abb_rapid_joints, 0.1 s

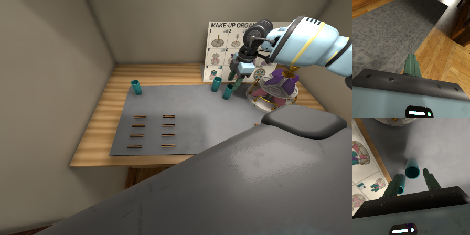R joints 119 74 -94 96 -90 87 137, 484 -476 906, 1 0 -100, -91 42 -1, 60. L joints 30 19 -114 39 -85 45 -155, -161 267 388, -82 0 -57, 0 100 0, 0. Torso joints 396. Base. Head -25 56. Camera 182 -30 1288, 51 -24 -83, -42 -91 0
T_ROB_R: MoveAbsJ [118.8,74.1,-93.7,96.1,-90.1,86.7,136.7], vmax, fine, tool0;
T_ROB_R: g_MoveTo 60.2;
T_ROB_L: MoveAbsJ [29.9,18.7,-113.8,39.3,-85.0,44.9,-154.9], vmax, fine, tool0;
T_ROB_L: g_MoveTo 0.0;
Set_torso [396.4];
Set_base [0.0,0.0,0.0];
Set_head [-25.0,56.0];

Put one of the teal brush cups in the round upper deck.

T_ROB_R: MoveAbsJ [116.5,74.0,-94.3,96.0,-90.7,84.3,136.4], vmax, fine, tool0;
T_ROB_L: g_MoveTo 0.5;
